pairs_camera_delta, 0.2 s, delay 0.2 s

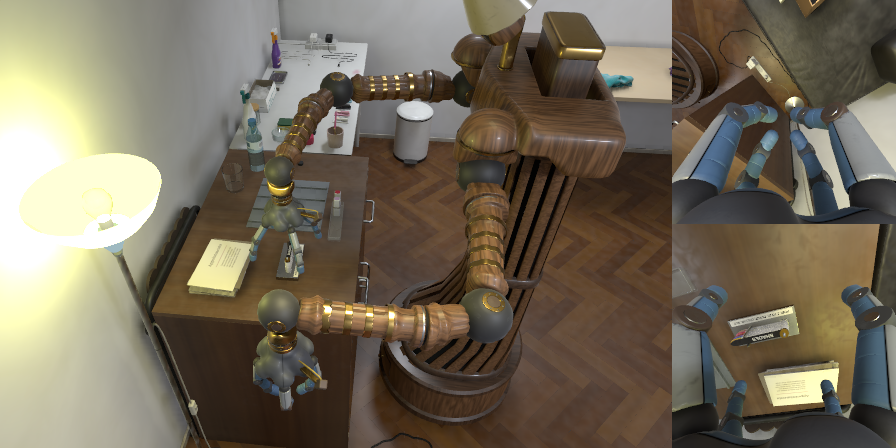R -154 65 1555, 0 74 67, -89 30 -33, 195, tips 0 -109 179, 110 0 179, 0 109 179, -110 0 179. L -108 376 1145, 1 74 67, 3 67 -74, 33, tips 0 26 179, 26 0 179, 0 -26 178, -27 0 179. Base. Camera 2062, 0 -74 -67

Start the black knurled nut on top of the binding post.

R: position x=+0 y=-31 z=+41 rotation rx=-0.3 ry=-8.8 rz=-7.9 grip=-21 thumb thumb_x=+0 thumb_y=+13 thumb_z=+0 index index_x=-13 index_y=+0 index_z=+0 middle middle_x=+0 middle_y=-12 middle_z=+0 ring ring_x=+13 ring_y=+0 ring_z=+0 | L: position x=+0 y=+0 z=+0 grip=+1 thumb thumb_x=+0 thumb_y=+0 thumb_z=+0 index index_x=+0 index_y=+0 index_z=+0 middle middle_x=+0 middle_y=+0 middle_z=+0 ring ring_x=+0 ring_y=+0 ring_z=+0 | base forward=+0 left=+0 turn_left=+0.0
